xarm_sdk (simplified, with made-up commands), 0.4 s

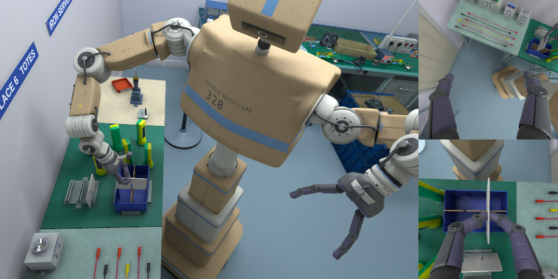R 309 -251 163, -25 36 -90, 78 63 4, 0, tips 0 -6 144, 0 6 145. L 279 339 566, 42 -27 -87, -44 -90 7, 126, tips 0 75 146, 0 -74 147. Base. Camera 669 205 1076, -61 -27 -74, -56 81 17
right.set_servo_cartesian([309.1, -251.0, 162.8, 177.5, -26.1, 130.0])
right.set_gripper_position(0)
right.move_thumb(0.0, -6.4, 144.5)
right.move_index(0.0, 6.3, 145.3)
left.set_servo_cartesian([279.0, 338.8, 566.1, 175.6, -29.7, -23.9])
left.set_gripper_position(850)
left.move_thumb(0.0, 74.6, 146.0)
left.move_index(0.0, -74.1, 146.5)
base.move(0.0, 0.0, 0.0)

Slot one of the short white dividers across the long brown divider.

right.set_servo_cartesian([306.9, -247.9, 151.9, 177.4, -26.0, 130.0])
right.move_thumb(0.0, 16.3, 130.8)
right.move_index(0.0, -27.6, 122.3)
left.set_servo_cartesian([278.9, 338.8, 566.1, 175.6, -29.8, -23.9])
base.move(0.1, 0.0, 0.0)
